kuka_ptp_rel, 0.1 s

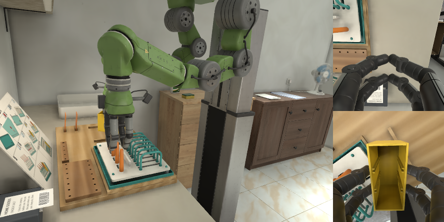R joints -6 -42 87 56 135 126 -96, 420 -161 953, 1 -1 -100, -53 -85 0, 51, tips 19 -33 147, 18 33 146, -18 33 147, -18 -33 146. L joints 12 -9 72 47 57 -144 -45, 512 288 1015, 0 0 -100, 1 100 0, 0, tips 19 6 146, 18 -7 146, -18 -7 146, -18 7 146. Torso joints 814. Base. Camera 653 816 1274, -45 -85 -28, -89 45 7

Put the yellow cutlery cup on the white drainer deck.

R: PTP_REL {A1 -2.05, A2 -1.74, A3 0.95, A4 0.99, A5 -0.29, A6 0.15, A7 -2.09}
R: GRIP(35.8)
